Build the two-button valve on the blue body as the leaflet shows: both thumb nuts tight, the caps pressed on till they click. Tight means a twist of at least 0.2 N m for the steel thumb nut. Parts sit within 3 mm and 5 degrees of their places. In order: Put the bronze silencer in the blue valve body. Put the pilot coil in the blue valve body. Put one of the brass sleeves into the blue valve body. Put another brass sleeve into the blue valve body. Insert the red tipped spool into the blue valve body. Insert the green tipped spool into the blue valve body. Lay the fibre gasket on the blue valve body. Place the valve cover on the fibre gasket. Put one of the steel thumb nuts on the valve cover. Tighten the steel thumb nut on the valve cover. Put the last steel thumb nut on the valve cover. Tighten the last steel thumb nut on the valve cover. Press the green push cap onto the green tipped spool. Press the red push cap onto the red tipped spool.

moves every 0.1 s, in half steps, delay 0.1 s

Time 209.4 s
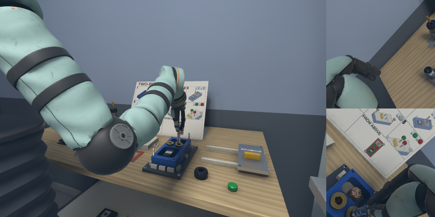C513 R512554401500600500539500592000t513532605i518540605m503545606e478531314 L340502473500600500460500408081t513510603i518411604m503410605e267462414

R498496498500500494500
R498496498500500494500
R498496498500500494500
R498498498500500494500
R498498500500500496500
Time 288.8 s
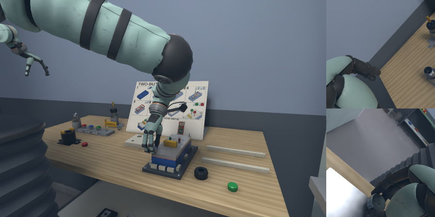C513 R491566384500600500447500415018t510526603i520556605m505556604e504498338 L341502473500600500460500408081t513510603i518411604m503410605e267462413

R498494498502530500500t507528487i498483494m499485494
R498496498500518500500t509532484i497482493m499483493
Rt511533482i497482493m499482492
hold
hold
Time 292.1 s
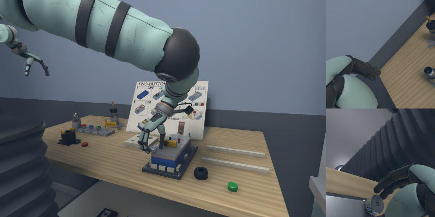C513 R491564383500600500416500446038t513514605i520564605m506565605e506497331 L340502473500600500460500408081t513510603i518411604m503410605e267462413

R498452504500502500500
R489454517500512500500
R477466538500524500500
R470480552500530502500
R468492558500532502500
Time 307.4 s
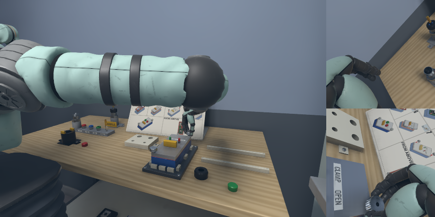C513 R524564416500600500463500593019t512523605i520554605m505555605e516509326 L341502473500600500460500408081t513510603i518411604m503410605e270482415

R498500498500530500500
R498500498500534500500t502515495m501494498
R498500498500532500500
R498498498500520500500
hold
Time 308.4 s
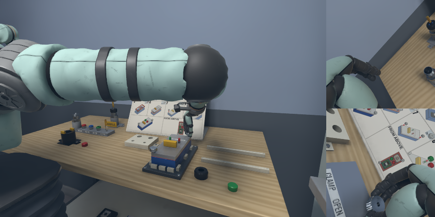C513 R524565415500600500489500599019t511523604i520554605m505556605e516505323 L341502473500600500460500408081t513510603i518411604m503410605e271482415

Rt500499500i500501500m501501500
Rt500498500i500502500m500502500
Rt500498500i500502500m500502500
Rt501494500i500506500m500506500
hold
Rt502497500i500504500m500503500
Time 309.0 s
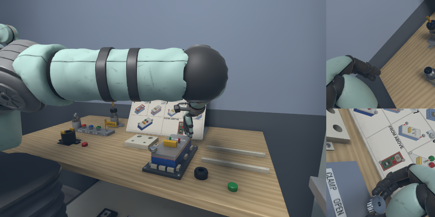C513 R524565415500600499489501599030t511518604i520559605m506561605e516506323 L341502473500600500460500408081t513510603i518411604m503410605e270482415

Rm499500500
R502496500
R510494501500486500500i500501500e501504514
R520492503502470500500
R522494508502464500500
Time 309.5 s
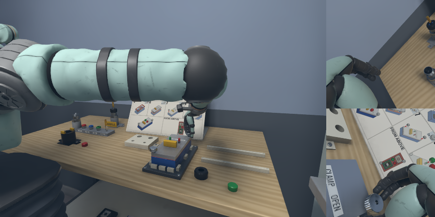C513 R526565416500600499481500598034t512516604i520562605m505562605e516506324 L340502473500600500460500408081t513510603i518411604m503410605e270481415

R515498509500466500500
R507496519500480498500
R492496524
R456496501500500500500
R428496471
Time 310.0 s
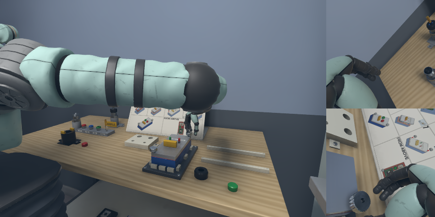C513 R527565420500600500462500593034t512516604i520563605m505562605e515511331 L341502474500600500460500408081t513510603i518411604m503410605e270481415

R453496449t504501500
R500496446t507505500
R552498480t502502500
R577498521
R549500548
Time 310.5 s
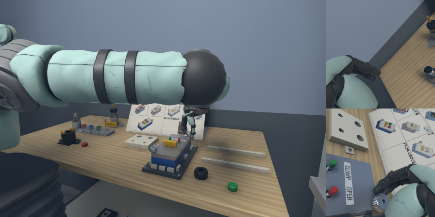C513 R525564413500600501462499592039t513516604i521566605m506568606e515507322 L340502473500600500460500408081t513510603i518411604m503410605e270481415

R500502550i498494500
R449498516i499498500
R422494474e503470460
R450492446
R498494444t506505500
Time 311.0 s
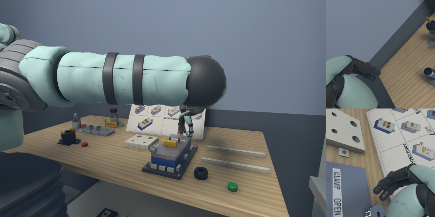C513 R520565416500600500462500593037t510513604i520562605m505562605e516508326 L341502473500600500460500408081t513510603i518411604m503410605e271481415

R551496482
R579500524
R551502548t499500500
R500502550t499500500
R449498514
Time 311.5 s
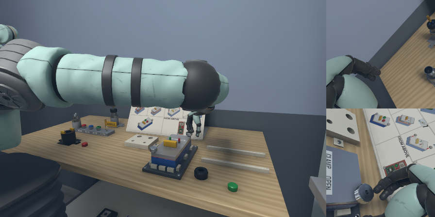C513 R529565419499600500462500593035t513516604i520563605m505563605e515511329 L341502474500600500460500408081t513510603i518411604m503410605e271482416

R422494474
R449492448t502501500
R498494446t506505500
R551498482
R579500524t501501500
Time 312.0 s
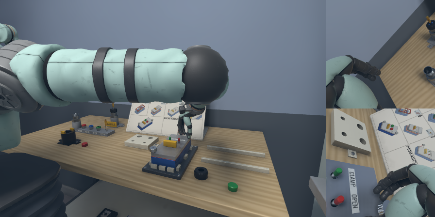C513 R521564411500600500462500593036t513516604i520563605m506565605e515506321 L340502473500600500460500408081t513510603i518411604m503410605e270481415

R551502548
R501502548i499495500
R449496514e502488504
R422492474
R449492448
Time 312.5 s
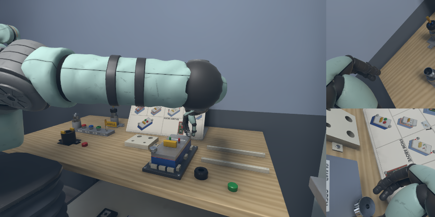C513 R524565419500600500463500593037t507513604i520562605m505562605e516510330 L342502474500600500460500408081t513510603i518411604m503410605e271481415

R498494446t506505500
R551498482t502502500
R579500524
R551502548t499500500
R498502550
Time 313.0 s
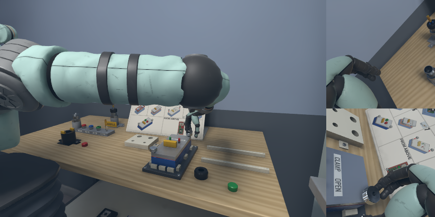C513 R529564415500600500462500593036t513516604i521565606m505564605e516509326 L340502474500600500460500408081t513510603i518411604m503410605e270482416

R449498514
R422494472
R449492448
R498494446t507505500
R551498482t502502500
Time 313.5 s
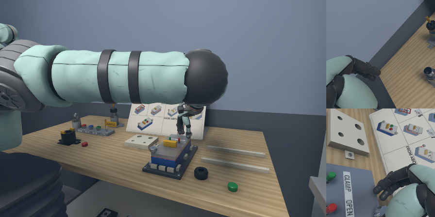C513 R519565413501600500463500593035t511515604i520562606m505562605e516507323 L340502473500600500460500408081t513510603i518411604m503410605e270481415

R581500524
R551502548
R498502550
R449496514e502488504
R422492474
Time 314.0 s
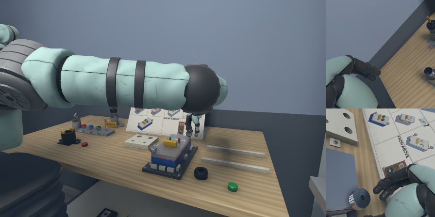C513 R527566420499600500462500593034t513516604i520563606m505563605e515512331 L341502474500600500460500408081t513510603i518411604m503410605e271482416

R449492448
R498494446t506506500
R551498482t502502500
R579500524
R551502548
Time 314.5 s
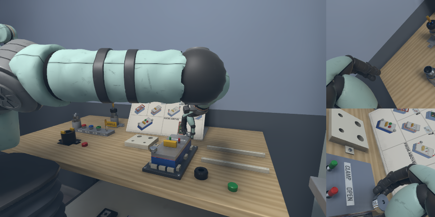C513 R525564413500600500462500593038t513516604i521565606m506568606e516507323 L340502473500600500460500408081t513510603i518411604m503410605e270482415

R501502548
R449498514
R422492474
R449492448
R498494446
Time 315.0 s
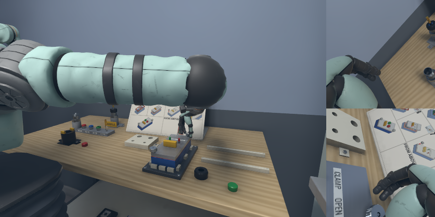C513 R520565416500600500462500593037t510513605i520562606m505562605e516509326 L341502473500600500460500408081t513510603i518411604m503410605e271481415

R551498482
R579500524
R551502548e500524560
R500502550
R449496514
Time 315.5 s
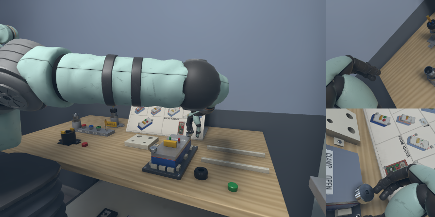C513 R529565419499600500462500593035t513516604i520563606m505563605e515510329 L341502474500600500460500408081t513510603i518411604m503410605e270482416

R422494474
R451494448
R498494446
R551496482
R579498522
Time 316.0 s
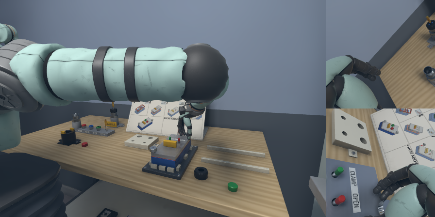C513 R521565411500600500462500593036t513516604i520562606m506565605e516505321 L340502473500600500460500408081t513510603i518411604m503410605e270481415

R544502529
R495502520
R481498507
hold
hold
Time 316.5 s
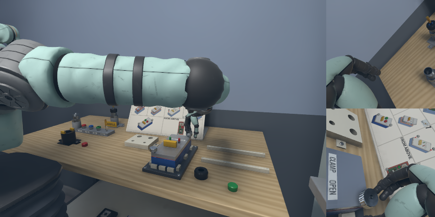C513 R527565416500600500462500593034t513516604i520562606m505562605e516509327 L341502473500600500460500408081t513510603i518411604m503410605e271481415

hold
hold
hold
hold
R500498498
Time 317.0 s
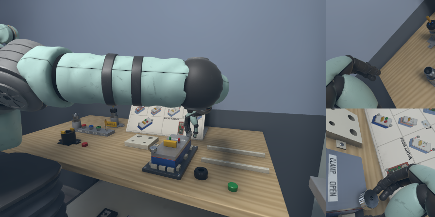C513 R527565417500600500463500593034t513516604i520562606m505562605e516510328 L341502474500600500460500408081t513510603i518411604m503410605e271482415

hold
hold
R498496500
hold
R501496508
R508496525
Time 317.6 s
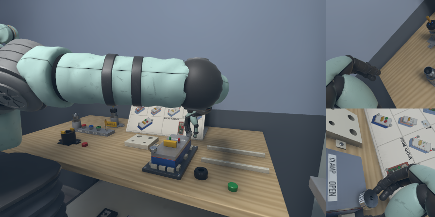C513 R527565417500600500463500593034t513516604i520562606m505562605e516510328 L341502473500600500460500408081t513510603i518411604m503410605e270481415

R487496519
R443498490
R441496460
R472496440e500468448
R525494458t504505500
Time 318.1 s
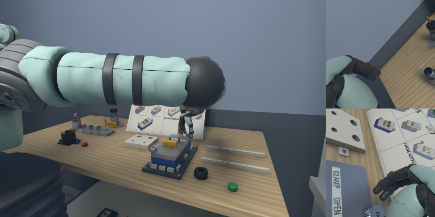C513 R520566416500600500463500593038t510512604i520562606m505562605e516508325 L341502474500600500460500408081t513510603i518411604m503410605e271481415

R570496501t501501500
R568500537
R526502554
R473500536
R428496493
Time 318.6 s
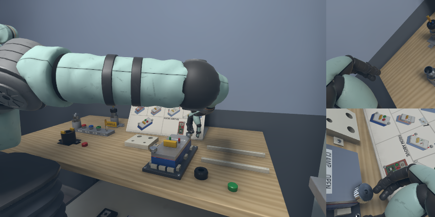C513 R530566419499600500462500593035t513516604i520563606m505563605e515511331 L341502474500600500460500408081t513510603i518411604m503410605e270482416

R433494457
R472494440
R525496460t504504500
R572498505t501502500
R569502539t500501500
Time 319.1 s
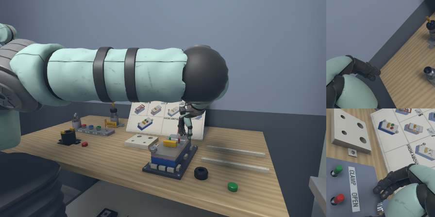C513 R522565411500600501462500593036t513515605i520562606m506565605e515506322 L340502473500600500460500408081t513510603i518411604m503410605e270481415

R526502552
R472498534e500498526
R428494493
R433492459
R472494442
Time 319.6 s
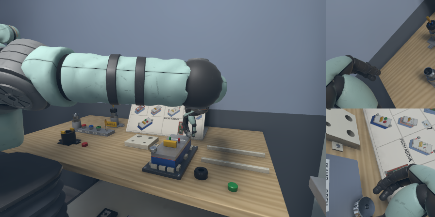C513 R523566419500600500463500593038t507512604i520562606m505562605e516509328 L342502474500600500460500408081t513510603i518411604m503410605e271481415

R527496460t504504500
R574498505
R569502539
R528502552m499494499
R472498534m500499500
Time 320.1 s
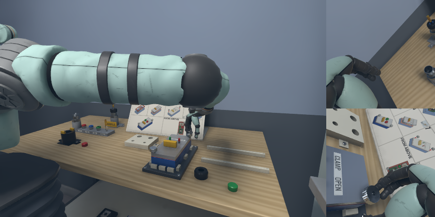C513 R529565416500600500462500593036t513516605i521565606m505564605e515510328 L340502474500600500460500408081t513510603i518411604m503410605e270482416

R428494493
R433494459
R470494442
R525494460t505503500
R572498503t501501500
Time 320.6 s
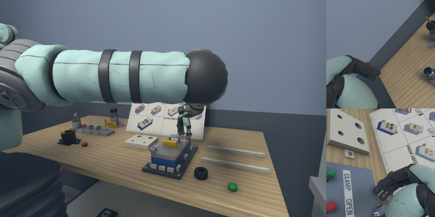C513 R520565413501600500463500593035t512515605i520562606m505562605e516506322 L341502473500600500460500408081t513510603i518411604m503410605e270481415

R566502529e501522546
R518502525m499494499
R485498513i499496499
R486494501
hold
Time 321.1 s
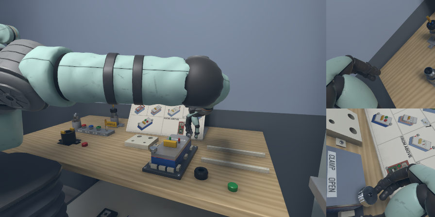C513 R528566417500600500462500593034t513516605i520562605m505563605e516509328 L341502474500600500460500408081t513510603i518411604m503410605e271482415

Ri500501500
hold
R494500498
R485500491
R485498487
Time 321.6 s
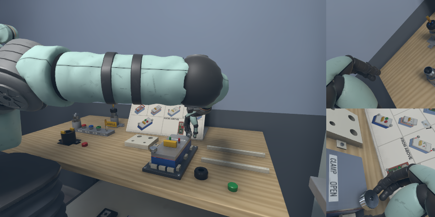C513 R526566416500600500463500593034t513516605i520563605m505562605e516509328 L341502474500600500460500408081t513510603i518411604m503410605e271482415

hold
hold
hold
hold
Rt500506500i500495500m500495500
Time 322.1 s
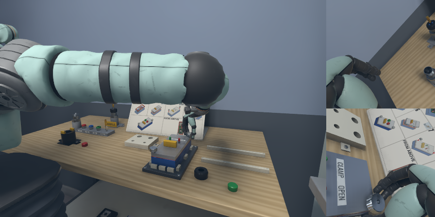C513 R525566415500600500463500593034t513516605i520563605m505562605e516508326 L341502473500600500460500408081t513510603i518411604m503410605e270482415

Rt500511500i500490500m500489500
Rt500511500i500489500m500490500
Rt500509497i499497499m500497498
Rt502522491i498491497m500491495
Rt504534481i497484493m499484491
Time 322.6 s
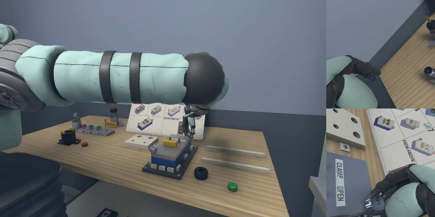C513 R525566415500600500463500593020t513524605i520557606m505556606e516508326 L341502473500600500460500408081t513510603i518411604m503410605e270481415

R498496498500508500500t505535480i498481492m499483491
R498496498500520500500t505536480i497478492m499480491
R498496500500528500500
R496496500500532500500
R498496500500532500500m503486493
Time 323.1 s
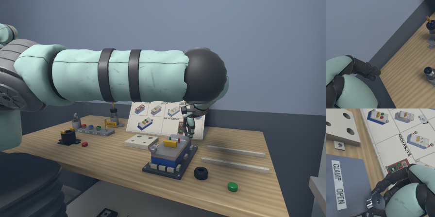C513 R525566415500600500475500597015t512527603i520556605m501552604e516506324 L341502473500600500460500408081t513510603i518411604m503410605e271481415

R498496500500532500500
R498496500500524498500t509533482i497481492m504487493
Rt509532484i497482493m503487494
R496496498500502500500t509531485m501488494
Rt508530486i498483494m499488495
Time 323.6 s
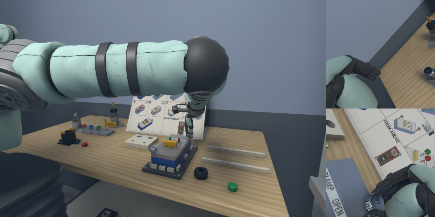C513 R525566415500600500498500600016t510526603i520556605m505553604e516502322 L341502473500600500460500408081t513510603i518411604m503410605e271482415

R494496498500500500500t508529486m499489495
R494496498500508500500t508529487i498484494
R490496497500520500500t508528487
R490496499500528500500
R490496499500530500500
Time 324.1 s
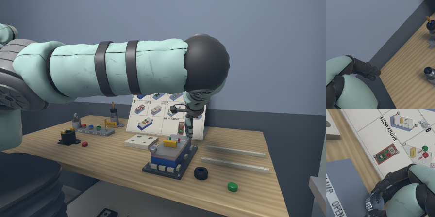C513 R524566415500600500506500600015t509527603i521556605m504553604e516501322 L341502473500600500460500408081t513510603i518411604m503410605e270481415

R492496499498524500500t511528487i497484494
R492496499498512500500
Rt514529486m500487494
hold
hold
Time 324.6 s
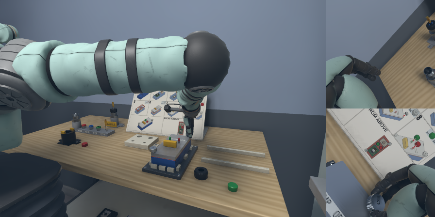C513 R524566415500600500523500597015t507527603i521555605m504554604e516500322 L341502473500600500460500408081t513510603i518411604m503410605e270481415

R492496499500514500500t515529486i496483494
R490496499500526500500
R490496501500530500500
R492496501500530500500t515530485
R492496501500520500500
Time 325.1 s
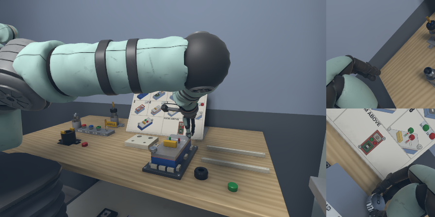C513 R524566415500600500538500593016t508527603i519556605m504554604e516501322 L341502473500600500460500408081t513510603i518411604m503410605e270481415

hold
hold
R492496503498514500500
R492496503500526500500
R492496503500530500500t515531485i498481493
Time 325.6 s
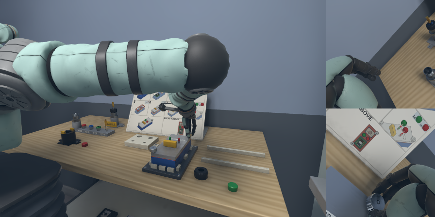C513 R524566415500600500550500587016t509527603i519556605m504553604e516501323 L341502473500600500460500408081t513510603i518411604m503410605e271482415

R492496503500530500500
R492496505500520500500
hold
R492496503t517531484m501488495
hold
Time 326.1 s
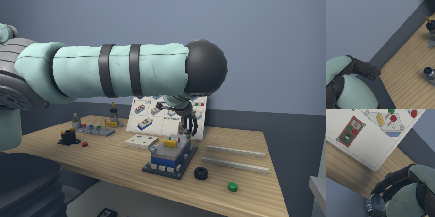C513 R524566415501600500566499575016t508526604i521555605m504553604e516503325 L341502473500600500460500408081t513510603i518411604m503410605e271482416

R492496503500502502500
R490496505500514502500t517530485i496483493m500489495
R490496505500526500500
R492496505500530500500
R492496505500530500500
R491496507498520500500t517532483m499488495
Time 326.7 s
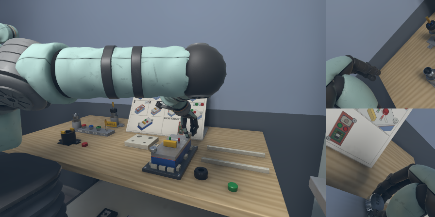C513 R524566415500600501577499564017t510525604i518556605m505553604e516504328 L341502473500600500460500408081t513510603i518411604m503410605e271482416

hold
R492496505
Rt517533482
Rt512526489i500486495m501492497
Rt504509498i500495499m500497499
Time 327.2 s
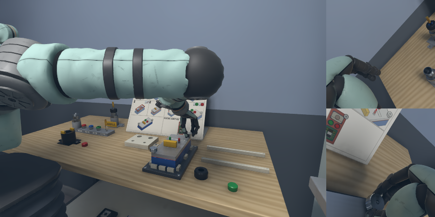C513 R524566415500600500582500558017t511525604i518556605m504553604e516505330 L341502473500600500460500408081t513510603i518411604m503410605e271482416

Rt499499500i499500500m500501500
Rt499499500i499501500m500501500
Rt501499500i499502500m500501500
Rt502499500i500502500m500501500
Rt502494499i500506500m500504499
Rt503491499i501507500m501508499
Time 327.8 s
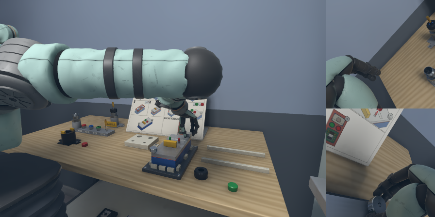C513 R523566416500600500582500557023t509522604i518558605m503557605e516505330 L341502473500600500460500408081t513510603i518411604m503410605e270482415

Rt502493500i502505500m501509500
Rt502497501i502501500m502504501
Rm501500501
Rm501498500
hold
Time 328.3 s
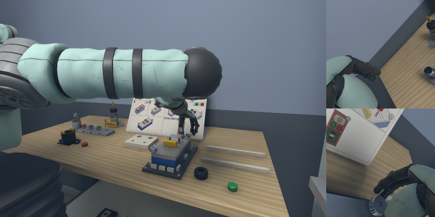C513 R523566416500600500582500557038t513514604i520564605m505565605e516505330 L341502473500600500460500408081t513510603i518411604m503410605e270481415

hold
hold
hold
R498496496
hold
hold
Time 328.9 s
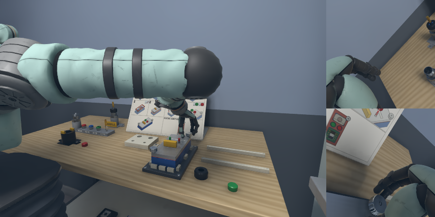C513 R523566416500600500582500557037t513514605i520564605m505564605e516505330 L341502473500600500460500408081t513510603i518411604m503410605e270481415

hold
Ri500501500m500501500
hold
R498488498
R498472498e500484502
R503458492500502500500e500472494
R505446482500506500500
R513452461500514500500
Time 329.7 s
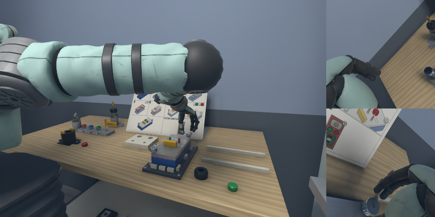C513 R523561415500600500582500557038t513514605i520565605m505565605e516501329 L341502473500600500460500408081t513510603i518411604m503410605e271481415

R527472428500524500500
R535488406500532502500
R537494400500534502500
R537498398500536500500
R537500398498536500500
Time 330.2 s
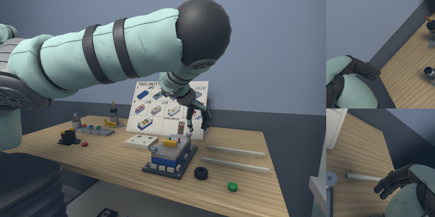C513 R531554396500600500593500536038t513514605i520565605m506565605e513490315 L341502473500600500460500408081t513510603i518411604m503410605e271482415

R537498400498536500500
R539498400498536500500
R539498400500534500500
R537500400500534500500
R530516416498530500500
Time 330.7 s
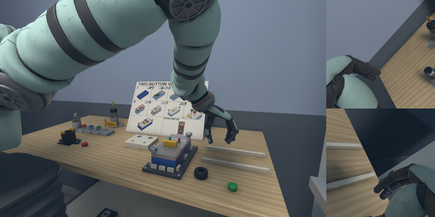C513 R541554368500600501600500503038t513514605i520565605m505565605e505477301 L341502473500600500460500408081t513510603i518411604m503410605e271482416

R520542443498520500500
R510560471498510500500
R503564490
R500552498
R498536498
